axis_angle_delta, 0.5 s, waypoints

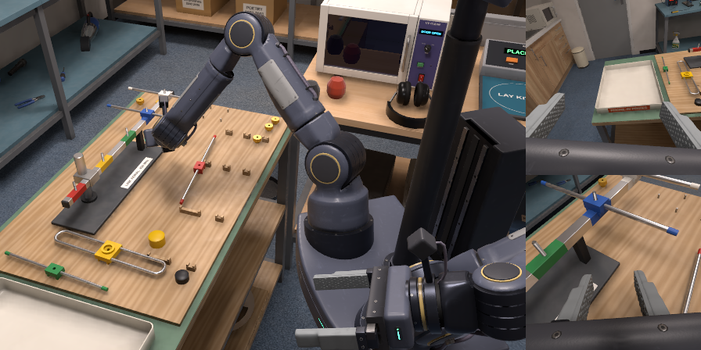R 399 -630 123, 3 -80 -60, -100 -4 0, 47. L 295 255 422, 84 -44 -31, -52 -81 -27, 110. Base. Camera 484 637 972, -23 -75 -62, -96 28 1

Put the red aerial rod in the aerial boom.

right position: -8.8 4.2 -5.6; rotation: -0.02 0.00 -1.00 31.4
left position: 0.0 0.0 0.0
base: 0.0 0.0 0.0
